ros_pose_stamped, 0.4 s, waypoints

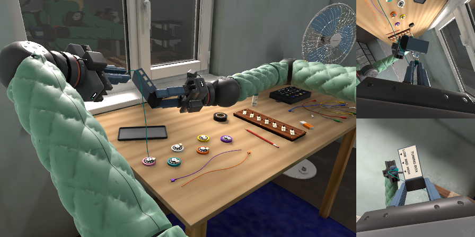R 720 -355 975, 94 34 3, 24 -59 -77, 45. L 802 -295 1055, -61 -75 -26, 49 -62 61, 9. Camera 710 296 1223, -6 -90 -42, -100 6 2
right_pose: {position: {x: 0.7203, y: -0.3553, z: 0.9748}, orientation: {x: -0.671, y: 0.183, z: -0.585, w: 0.416}}
right_gripper: {position: 0.0453}
left_pose: {position: {x: 0.8017, y: -0.2952, z: 1.0554}, orientation: {x: 0.789, y: 0.078, z: -0.430, w: 0.431}}
left_gripper: {position: 0.0089}

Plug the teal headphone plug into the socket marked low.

right_pose: {position: {x: 0.7267, y: -0.3432, z: 0.9765}, orientation: {x: -0.650, y: 0.171, z: -0.600, w: 0.433}}
right_gripper: {position: 0.0353}
left_pose: {position: {x: 0.8041, y: -0.3248, z: 1.0534}, orientation: {x: 0.761, y: 0.066, z: -0.454, w: 0.459}}
left_gripper: {position: 0.0000}
